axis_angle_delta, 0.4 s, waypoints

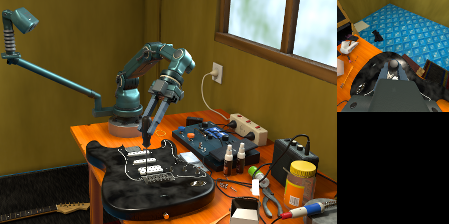R 458 -97 917, 35 -58 -73, -86 -51 0, 23. Camera 1474 -485 1359, -86 38 -34, 40 92 3

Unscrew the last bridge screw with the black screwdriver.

position: -0.1 0.0 -0.9; rotation: -0.03 0.07 1.00 0.5; gripper: 0.0
